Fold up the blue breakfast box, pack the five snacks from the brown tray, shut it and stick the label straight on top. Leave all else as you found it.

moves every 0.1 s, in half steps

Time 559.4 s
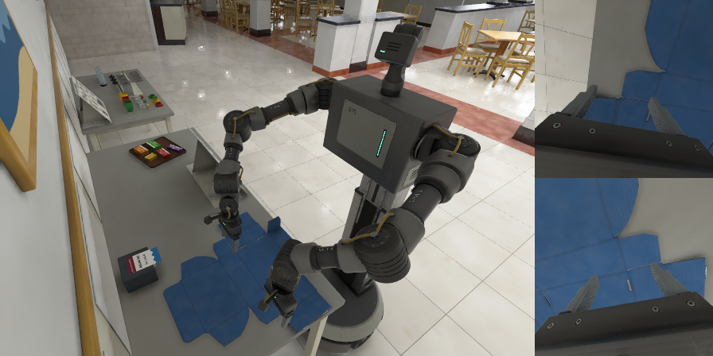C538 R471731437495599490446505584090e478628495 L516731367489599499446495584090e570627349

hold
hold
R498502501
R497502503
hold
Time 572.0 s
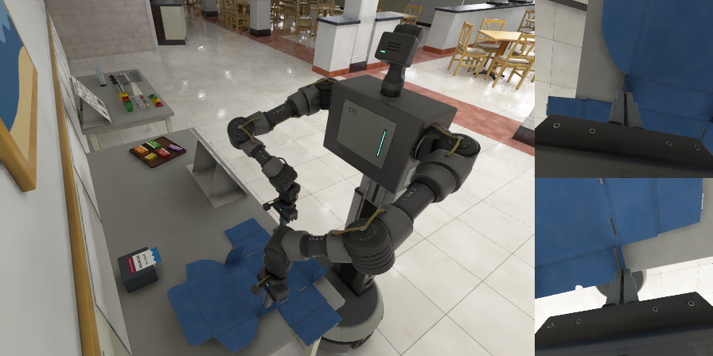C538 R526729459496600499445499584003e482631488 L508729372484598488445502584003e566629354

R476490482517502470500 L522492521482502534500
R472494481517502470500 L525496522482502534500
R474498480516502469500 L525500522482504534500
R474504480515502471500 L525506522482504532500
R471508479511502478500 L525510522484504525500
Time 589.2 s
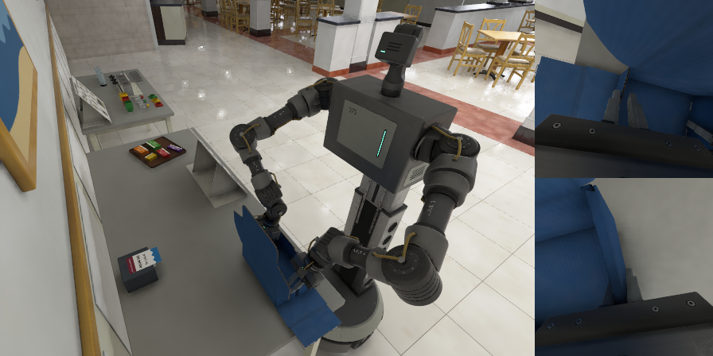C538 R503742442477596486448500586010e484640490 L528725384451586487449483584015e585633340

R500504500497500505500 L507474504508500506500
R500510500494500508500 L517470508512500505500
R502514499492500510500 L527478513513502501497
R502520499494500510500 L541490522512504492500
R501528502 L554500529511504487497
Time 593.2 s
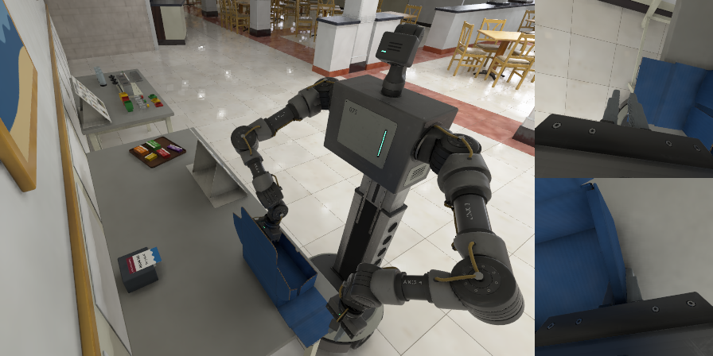C538 R503744442475596485448500585009e485642491 L561729348482598490448500586016e611622325

L498500501
hold
hold
hold
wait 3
L494500502
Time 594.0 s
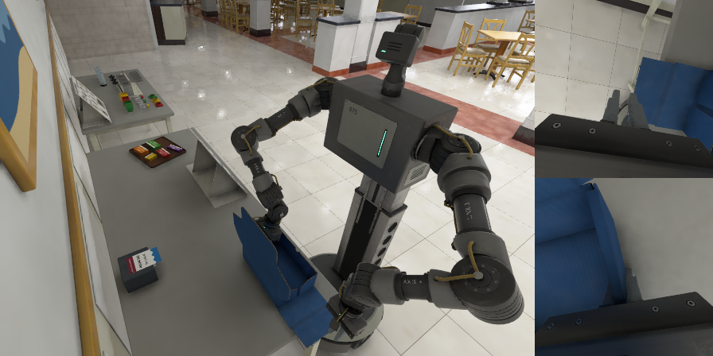C538 R503744442475595485448500585009e485642491 L561729348482598489448500585016e611622325

hold
hold
hold
L487504512500500506518
L473506522499500513536
L465506530498500515500
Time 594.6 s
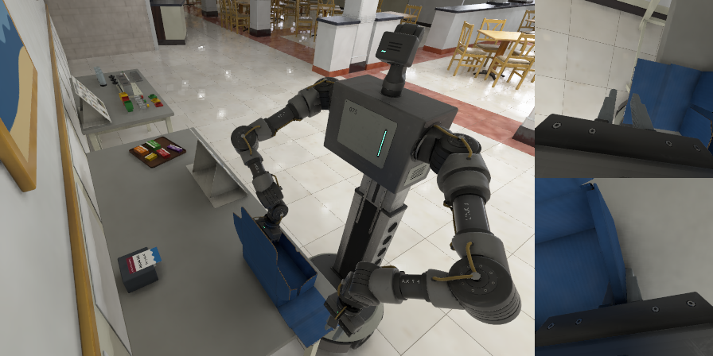C538 R503744442475595485448500585009e485642491 L559729350480597489448499585026e610624325

L464506528498498515535
L466510528500498515500e488516508
L471516524499500513508
L480532518498500509500
L490548509499500504500
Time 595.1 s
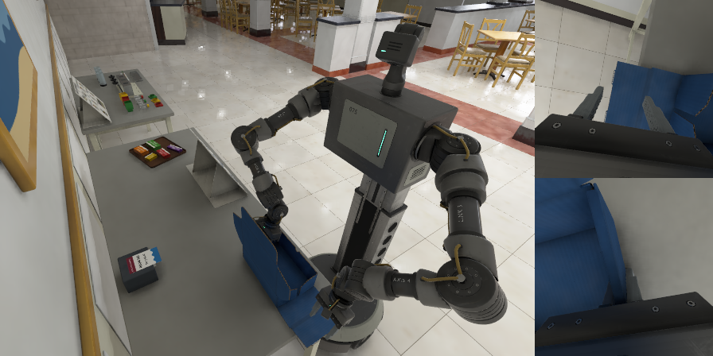C538 R503744442475595485448500585009e485642491 L551733357468594488448494585070e607629327

L495556504
L496554501
L497542503
L496528507
L492514515
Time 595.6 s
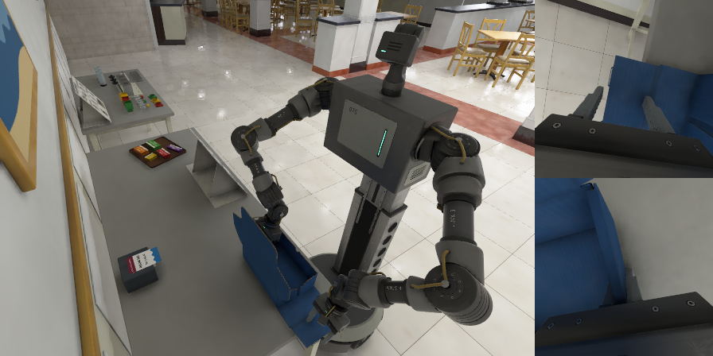C538 R503744442475596485448500586009e485642491 L550744358468594488448493585069e606637330

L489504520
L488492518
L491480511
L489466513
L488458518
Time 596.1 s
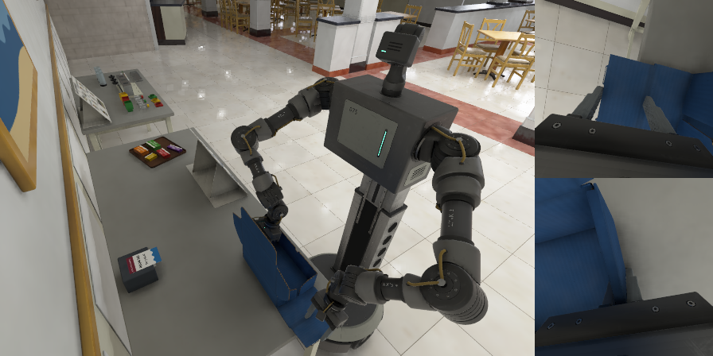C538 R503744442475596485448500586009e485642491 L549741360468594487448494585072e604636331

L484456525
L480458532e475476501
L476462540e467480507
L471468545e463486510
L468478550e459496517
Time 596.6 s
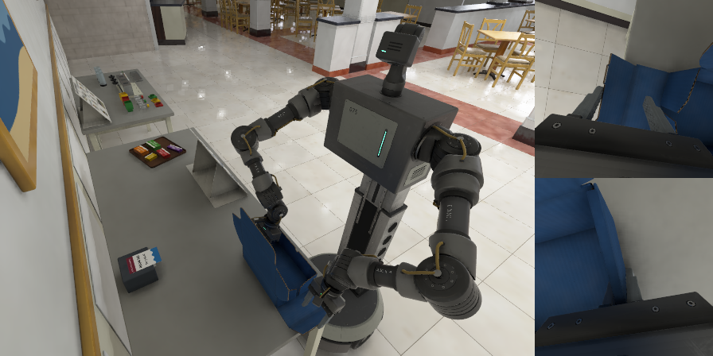C538 R503744442475596486449500586009e485642491 L545731366468594486448495585071e598630332

L472486543e463498516
L495488505e499492498
L521486463e544482473
L542490428e578478460
L547496423502500499482e583480463
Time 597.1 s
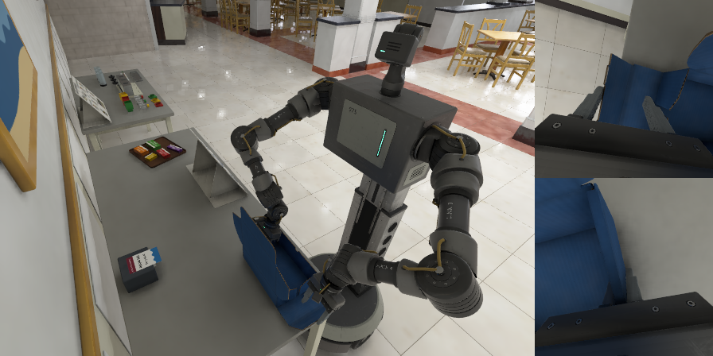C538 R504744443475596485448500586009e485642491 L546728364468594487448494585070e601628329

L545502438501500496500e563484474
L540504456501500489464
L537504467502500485500
L535504470502500483464
L537504469502500483500
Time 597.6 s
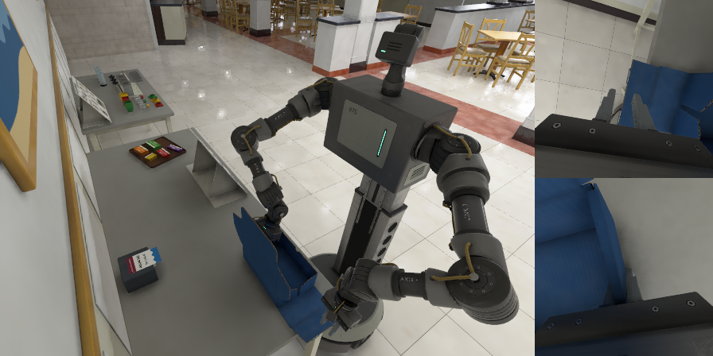C538 R504744442475596485448500585009e485642491 L557728352476596489447497585023e611624325

L534510472500502485500
L522534482
L507560494501500496500
L499576502
L495572505e480544518
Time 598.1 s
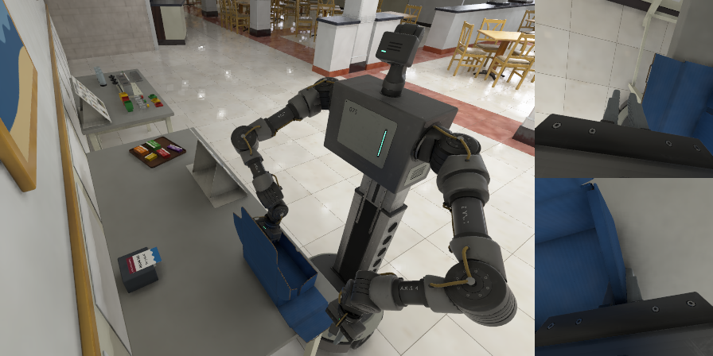C538 R504744442475596485448500585009e485642491 L561738349482598489448500585015e611629326

L497546505
hold
hold
hold
L491500511
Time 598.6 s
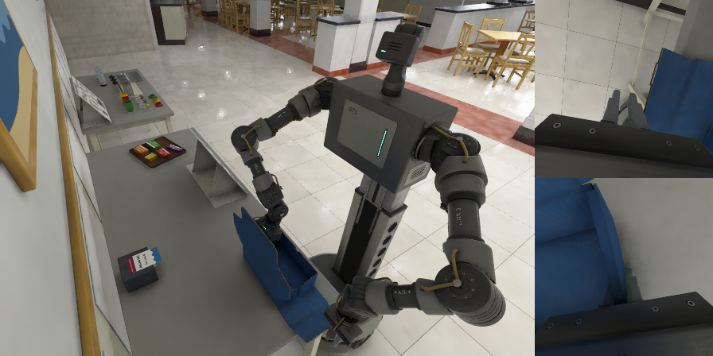C538 R504744442475596485448500585009e485642491 L561744350482598489448500585015e609632328

L483498521
L480482526498500501500
L484462523497500503500
L479444531498500507500
L480438532496500507516
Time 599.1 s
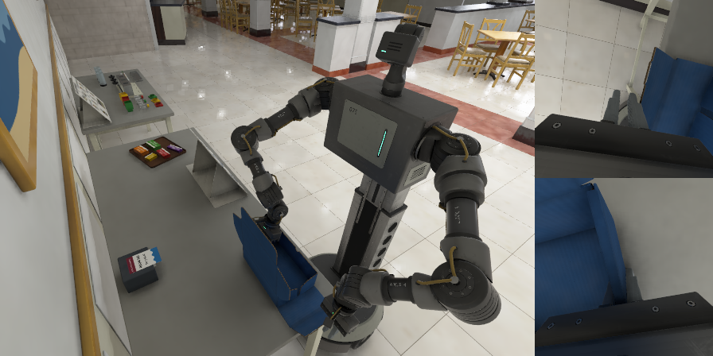C538 R504744442475596485448500585009e485642491 L558737355480597488448500585015e606630328

L478436533
L477438535499500502535
L471444539e453464509
L470450543500500500540
L466456551499500498527
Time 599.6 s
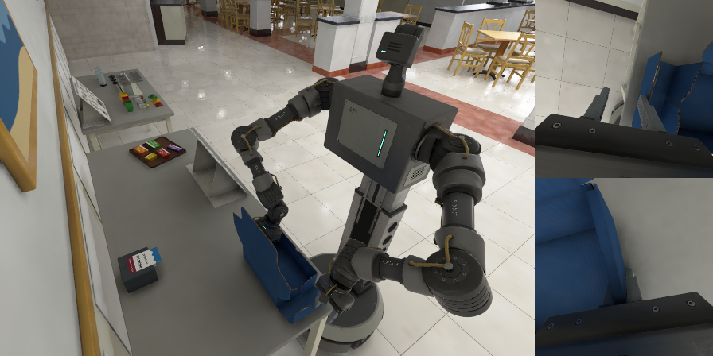C538 R504744442475596485448500585009e485642491 L552723363477596486447500585058e598622329

L462464558502500499522
L456476568507502502500
L452488575512502507500
L454504573518500512500
L458518567520500513500
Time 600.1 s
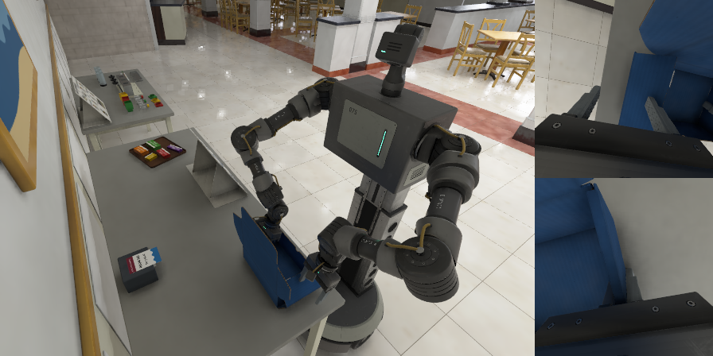C538 R504744442475596485448500585009e485642491 L543717380473596493448492585079e586622335

L468530550520500511500
L477536535517500508493
L486536518e509528502
L492532510502500501473
L494522508500502500500
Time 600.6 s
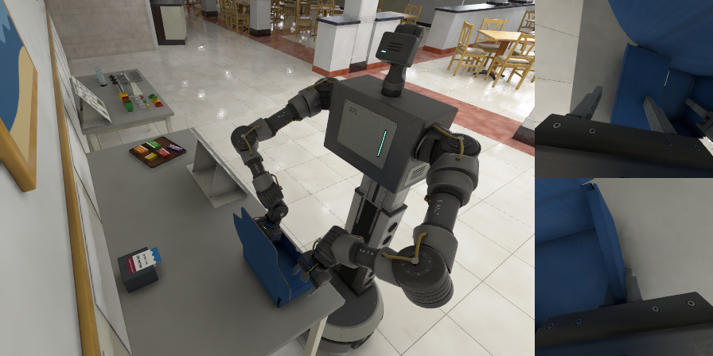C538 R504744442475596485448500585009e485642491 L537724388467594503449479583066e588630337

L494516508500502500474
L489508513
L487508520
L487514520492500494500
L491528513484500488500
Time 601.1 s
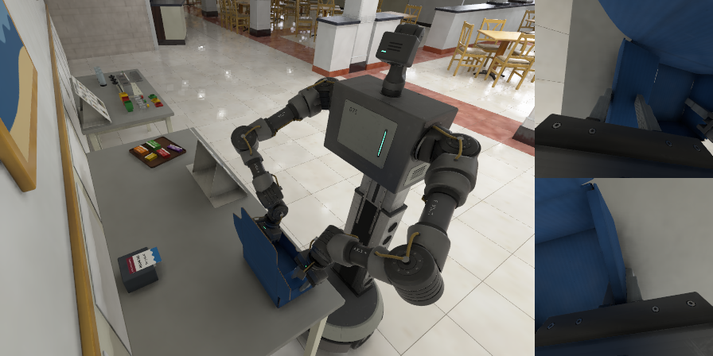C538 R504744442475596485448500585009e485642491 L536727391468595502449481584040e584632340

L493544506476500482500
L496560501477500477500
L496568501485500481500
L500566500492500488500
L499544498
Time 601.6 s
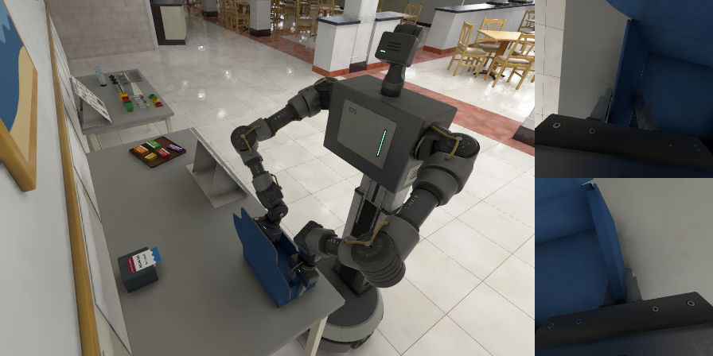C538 R504744442475596485448500585009e485642491 L535740393482598489448500585040e572639353

L499520498499500498486
L500502494
L504498491500500500473
L505496486
L504494491502500501470
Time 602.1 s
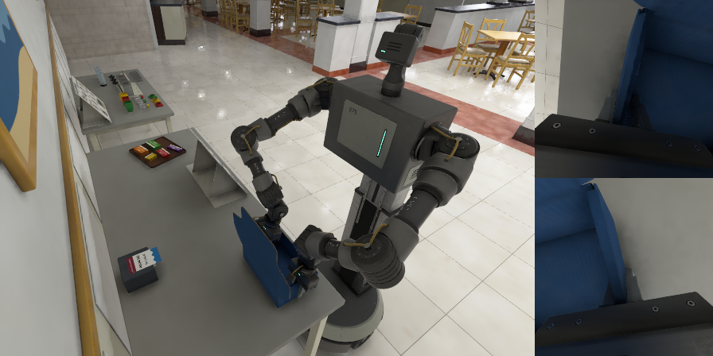C538 R504744442475596485448500585009e485642491 L536743391483598488447501585020e573640353

L503494495
L501494498e500488494
Le497488497
L498496499
hold
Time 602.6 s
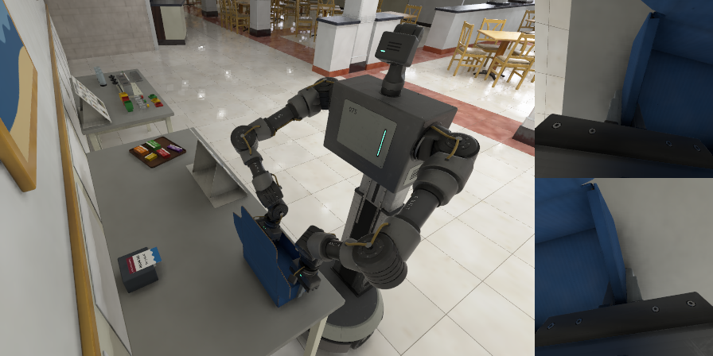C538 R504744442475596484448501585009e485642491 L537742390483598488447501585009e573639352

hold
hold
hold
L498500501498502509505
L498502501494502516500
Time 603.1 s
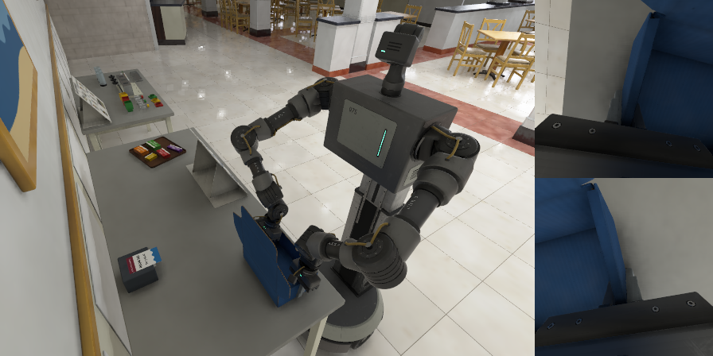C538 R504744442475595484448501585009e485642491 L537742389482598487447501585009e573639352

L498510501491502521500
L498516501491502519505
L498522501495502512500
L500528500
L500534500496502507500
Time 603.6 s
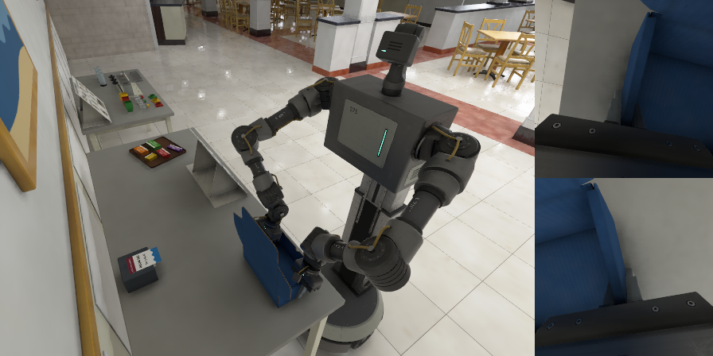C538 R504744442475596485448500585009e485642490 L536743389474595484447500585009e575641352

L500536500
L501534502
hold
hold
hold
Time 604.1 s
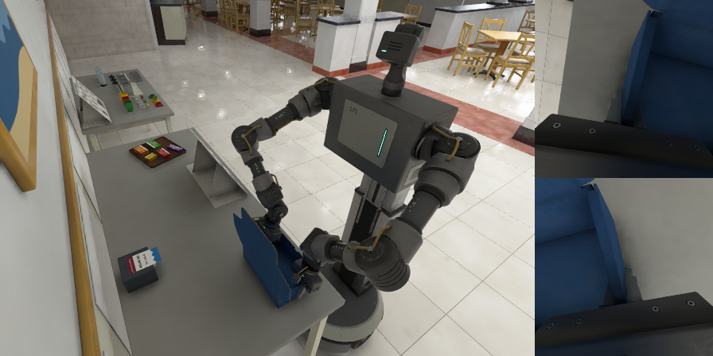C538 R504744442476596485448500585009e485642491 L536744389475595484447500585009e575642352

L501526502
L501522502
hold
hold
R496492499492500510492 L500496500496502507492
R498466499 L498470501
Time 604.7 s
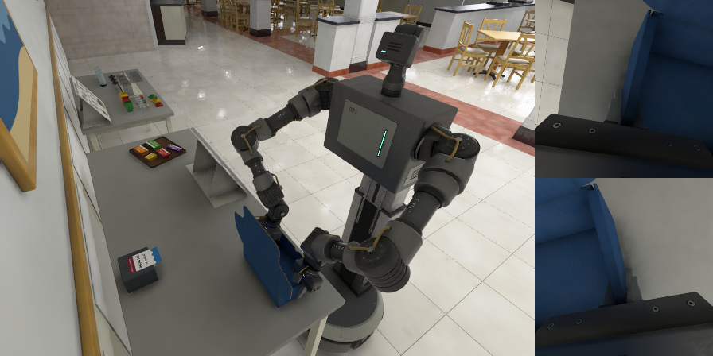C538 R504743443473595483448500585010e485642491 L536743389472594483447500585009e575642352

R499442496 L499444498
R507428496e490452480 L506430498
R517422493e494446471 L515422496
R526420489e500448463 L523422494
R535416484e509434443 L532418489
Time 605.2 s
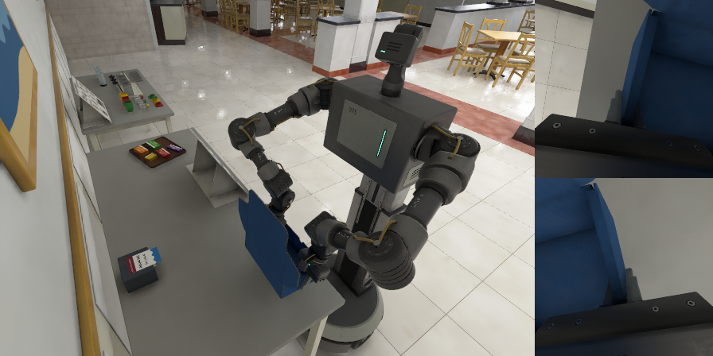C538 R507725441471594482448500586009e483632486 L539725388470594482447500585009e574632348

R537420484e516414429 L536422488
R528446488e514430444 L527446493
R515476494 L514476498
R504496499500500500500
L497500503
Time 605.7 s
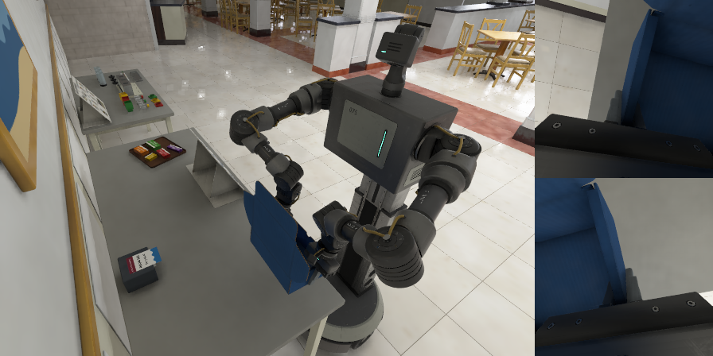C538 R511716440471594482448500585009e485620476 L544716386470594482447500585009e574624345

hold
B500500502
B501500508
B502500517
B503500526
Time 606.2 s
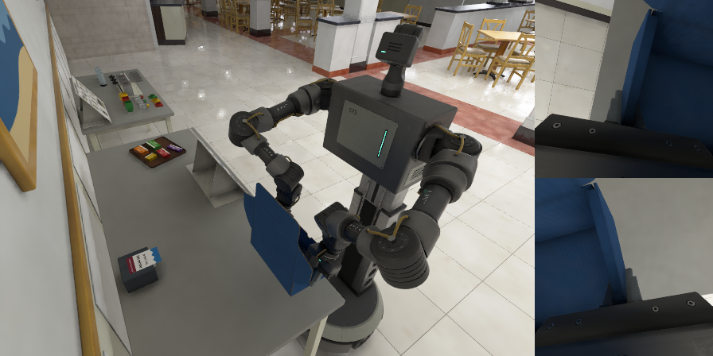C538 R512716436472594482445500584009e485620473 L546716384471594481445500583009e577624344

L500502500 B503500535
R501500496 B504500544
B505500551
L502500499 B506500558
L502500499 B507500565
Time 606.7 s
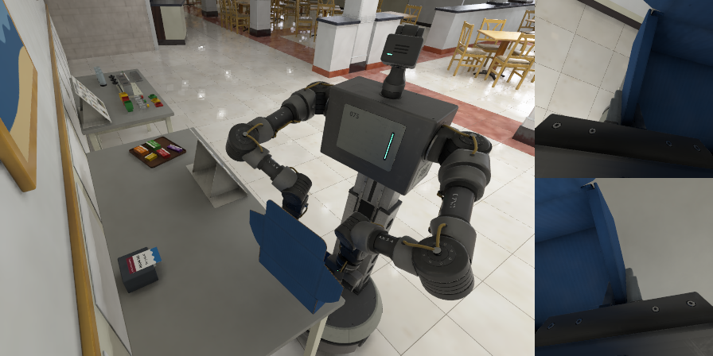C538 R519716417476594477432500573009e486620451 L562716372475594476431500573009e598624338

B507500571
R501500498 B508501576
L502500501500500500500 B508501580
R503498497 B509501582
B509501586
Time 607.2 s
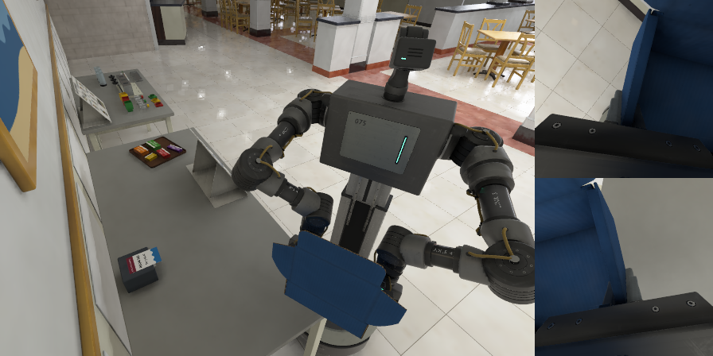C538 R537716390483594471414500551009e495620414 L591716358483594470414500550009e634624336

B509501586
B509501586
B509501586
B509501585
B508501582
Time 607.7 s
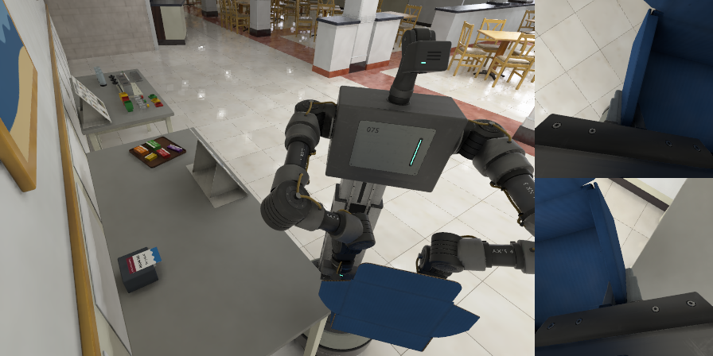C538 R565716368492594467402500522009e518620378 L626716354493594466402500521009e673624345

B508501578
B508501574
B507500568
R500500500 B506500561
B506500555
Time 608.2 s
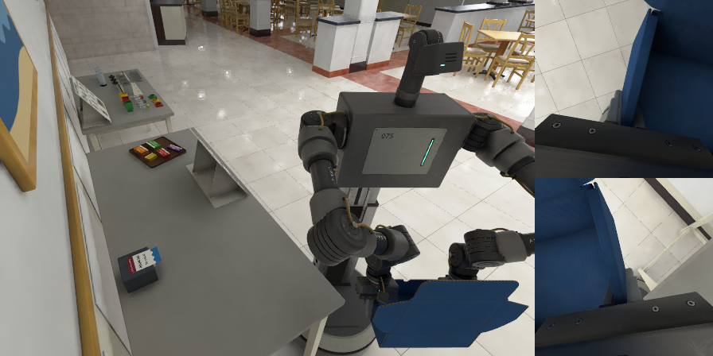C538 R591716356501594466400500497009e544620354 L654716358501594465400500497009e703624363

B505500548
L496500501 B504500540
R498500501 B503500530
B503500522
B502500513
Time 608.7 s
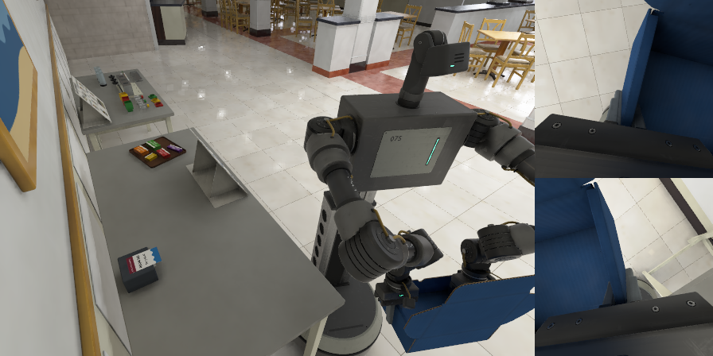C538 R605716353505594467401500485009e560620344 L667716362505594466401500485009e716624374

L496498499 B500500506
L496500499 B495500508
B487500518
L499498504 B479499530
B472499541
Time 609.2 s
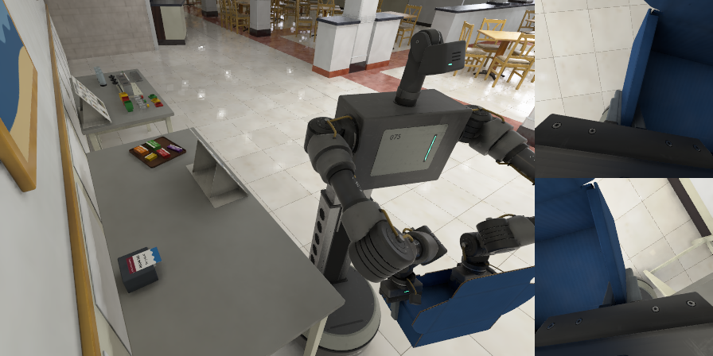C538 R611717359507594467402500478009e566620346 L672716372508594467403500478009e720624385

B465499551
R503496503 L499498504 B459498560
B454497569
B450497574
B447496578
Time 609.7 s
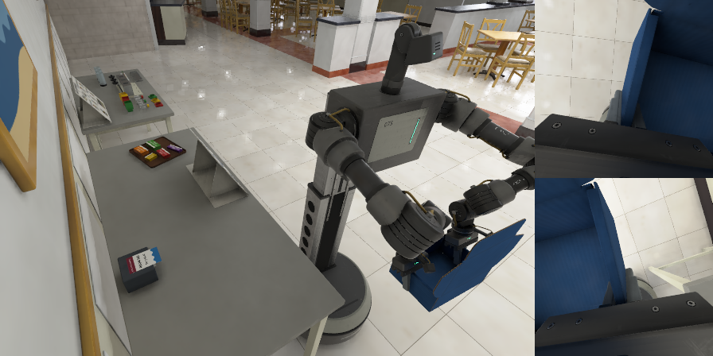C538 R630716385515594470410500456009e588620360 L686716412515594469411500455009e729624433

R501498504 L497498505 B446496581
B446496581
B448496577
L497500497 B450496575
B454497568
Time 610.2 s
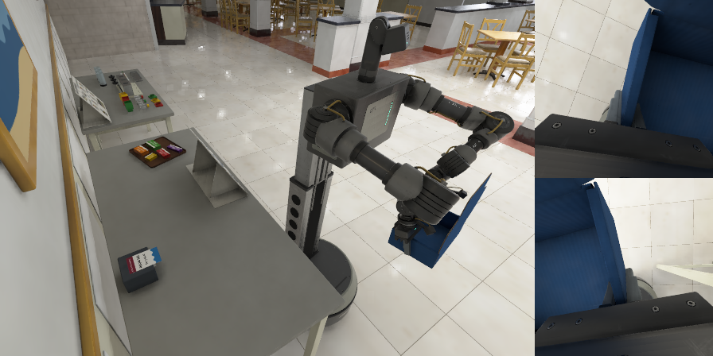C538 R643716421523594475427500432009e611620385 L689716463524594475427500432009e725624496

B457497562
L497500497 B463498554
B470498544
R501500496 B478499532
B486499521
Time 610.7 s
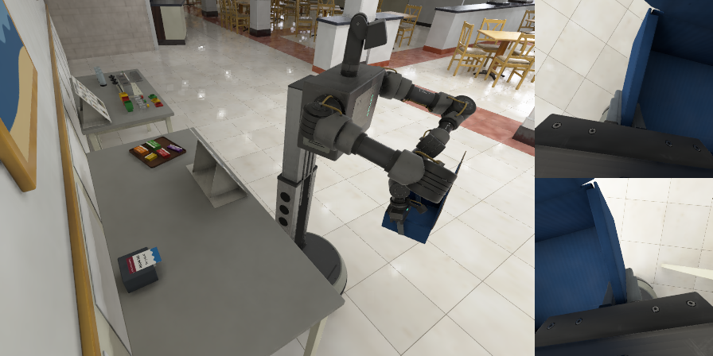C538 R645716443527594479439500421009e620620404 L683716492528594479439500420009e712624534

L500500492 B493499509
R501502496 B494499500
B486500490
B473500479
R493496504 L492496502 B462501468
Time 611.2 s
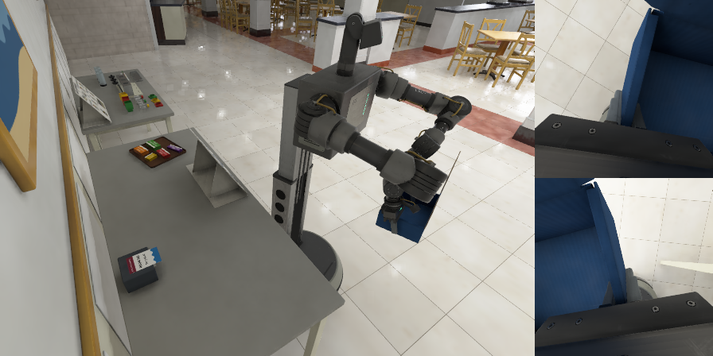C538 R637717445525594479437500422009e613620408 L677717493526594479437500422009e706624537

L488494503 B452501459
B443502453
B437503448
B433503444
R501498502 L498500501 B432504444
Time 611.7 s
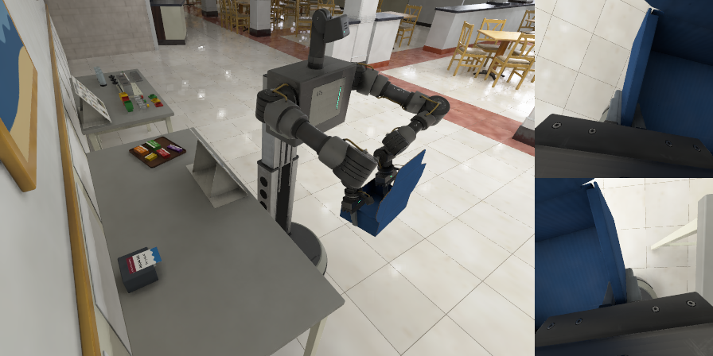C538 R602717454523594475426500433009e571620422 L649716495523594475426500433009e683624534

L496498501500502500500 B432504445
B435504447
B440503453
L500500500 B449503460
L504502499501500502500 B457502468
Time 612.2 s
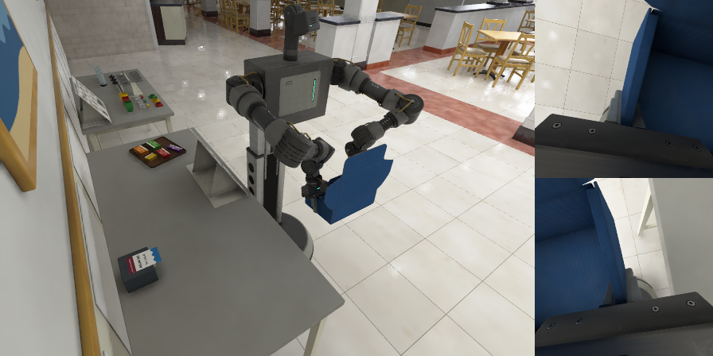C538 R561716472518594471414500449009e527620444 L615716504518594470414500448009e658624534

B467502476
B479501486
R506500498 L502502499 B491501493
B499501494
B502501483
